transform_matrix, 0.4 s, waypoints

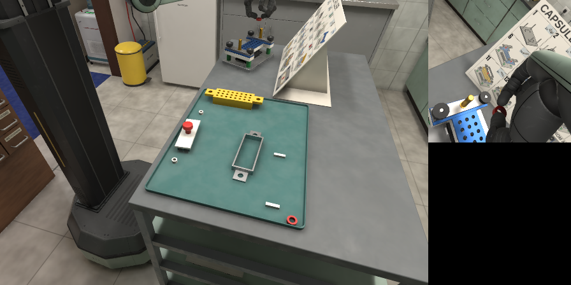R 507 476 1039, 0 0 -100, 93 38 0, 6, tips 22 37 129, 24 70 131, 8 54 76, -13 52 68. Camera 704 -603 1370, -24 69 -68, 94 34 1
matrix: -0.375 0.927 0.004 0.507 0.927 0.375 -0.003 0.476 -0.004 0.002 -1.000 1.039; gripper: 0.006; thumb: 0.022 0.037 0.129; index: 0.024 0.070 0.131; middle: 0.008 0.054 0.076; ring: -0.013 0.052 0.068

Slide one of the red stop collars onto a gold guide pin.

matrix: -0.496 0.868 0.011 0.513 0.868 0.496 0.013 0.523 0.006 0.016 -1.000 1.029; gripper: 0.000; thumb: 0.023 0.045 0.126; index: 0.025 0.063 0.128; ring: -0.013 0.051 0.068
